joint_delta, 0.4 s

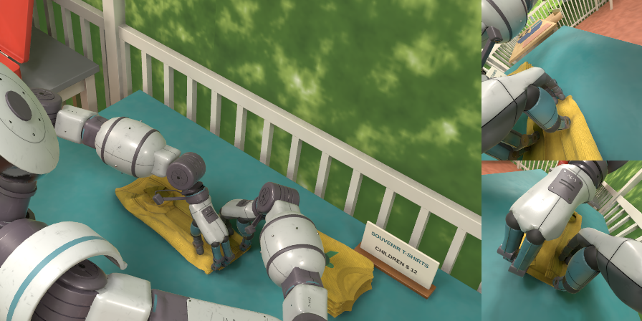R joints 84 46 -70 99 92 -61 -44, 679 -104 24, 0 0 -100, 7 100 0, 44, tips 21 26 153, 30 90 154, 6 90 155. L joints 95 32 -88 107 84 -51 -24, 580 -95 26, 0 0 -100, 7 100 -1, 44, tips 21 -26 153, 30 -90 155, 6 -90 155. Torso joints 444. Base. Camera -318 -859 1414, 60 45 -66, 65 -76 6

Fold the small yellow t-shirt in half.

R500496499497498500501485t501513498i500492499m500495499 L499503500500501500496485t501488498i500509499m500505499 B500500500
